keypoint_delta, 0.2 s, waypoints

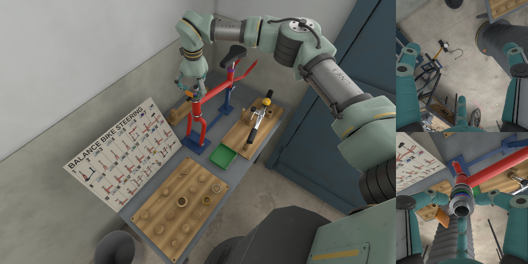R -28 544 566, 0 100 -1, 100 0 -5, 48, tips 0 -32 133, 28 16 133, -27 16 133. L -305 303 -157, 0 100 0, 57 0 82, 142, tips 0 82 147, 71 -41 147, -71 -41 147. Base. Camera 897, -3 82 57, 100 3 0

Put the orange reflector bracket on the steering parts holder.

R500500500504500500495500501t500504500i497498500m504498500 B500500500
